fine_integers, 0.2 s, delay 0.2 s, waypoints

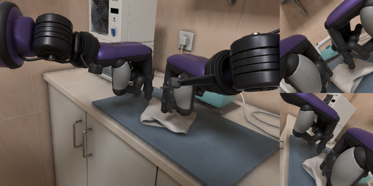R 801 -306 917, 38 21 -90, 87 25 42, 0, tips 37 77 141, 30 82 217, 11 76 130, -17 70 116, -39 68 105. L 864 -239 927, 32 -37 -87, -66 58 -48, 0, tips 36 -77 140, 30 -84 218, 11 -76 130, -18 -70 116, -39 -68 105. Camera 169 -255 1204, 93 5 -37, 8 -99 7
80129,-30559,91659,17219,23244,5961,0,3661,7685,14056,3031,8230,21748,1094,7632,12980,-1746,7018,11588,-3897,6759,10461,86402,-23938,92652,-11763,26559,-7240,0,3637,-7707,14037,3009,-8360,21791,1097,-7582,12997,-1776,-6987,11569,-3859,-6823,10472

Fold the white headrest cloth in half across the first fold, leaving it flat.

78958,-29234,91125,17179,23526,5938,0,3719,7704,14031,2985,8255,21785,1093,7635,12976,-1741,7018,11645,-3932,6748,10435,84687,-23863,92119,-11664,26768,-7186,32,3636,-7716,14032,2980,-8396,21845,1095,-7582,12990,-1773,-6987,11606,-3856,-6788,10562
